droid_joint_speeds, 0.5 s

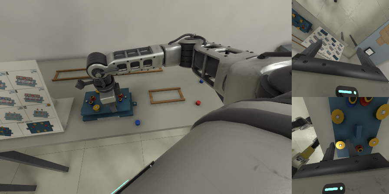R joints 67 32 -82 101 -110 90 -1, 418 -102 899, 0 0 -100, 94 -34 1, 37. L joints -21 142 38 63 132 -113 10, 411 368 1353, 0 0 -100, 0 100 0, 110. Torso joints 464. Base. Head -36 52. Camera 101 -44 1330, 50 -36 -79, -59 -81 0

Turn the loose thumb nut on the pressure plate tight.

[0.14, 0.01, -0.18, 0.00, 0.10, -0.13, -2.01, 0.66, 0.00, 0.00, 0.00, 0.00, 0.00, 0.00, 0.00, 0.00, 0.000, 0.000, 0.000, 0.000, 0.00, 0.00]
